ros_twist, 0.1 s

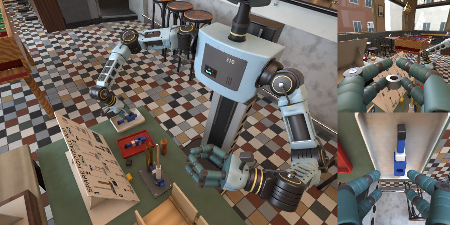R 387 -346 82, -52 9 -85, -17 -99 0, 41, tips 19 -29 131, 19 29 131, -19 29 131, -19 -29 131. L 524 205 410, 43 -90 0, -90 -43 0, 4, tips 19 11 129, 19 -9 128, -19 -18 131, -19 18 131. Base. Camera 768 351 847, -51 -50 -70, -72 69 3

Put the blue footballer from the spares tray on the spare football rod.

right_twist: {linear: {x: 0.000, y: -0.006, z: 0.002}, angular: {x: 0.00, y: 0.00, z: 0.00}}
right_gripper: {position: 0.042}
right_thumb: {thumb_x: 0.000, thumb_y: 0.000, thumb_z: 0.000}
right_index: {index_x: 0.000, index_y: 0.000, index_z: 0.000}
right_middle: {middle_x: 0.000, middle_y: 0.000, middle_z: 0.000}
right_ring: {ring_x: 0.000, ring_y: 0.000, ring_z: 0.000}
left_twist: {linear: {x: 0.000, y: 0.000, z: 0.000}, angular: {x: 0.00, y: 0.00, z: 0.00}}
left_gripper: {position: 0.003}
left_thumb: {thumb_x: 0.000, thumb_y: 0.000, thumb_z: 0.000}
left_index: {index_x: 0.000, index_y: 0.000, index_z: 0.000}
left_middle: {middle_x: 0.000, middle_y: 0.000, middle_z: 0.000}
left_ring: {ring_x: 0.000, ring_y: 0.000, ring_z: 0.000}
cmd_vel: {linear: {x: 0.000, y: 0.000}, angular: {z: 0.00}}
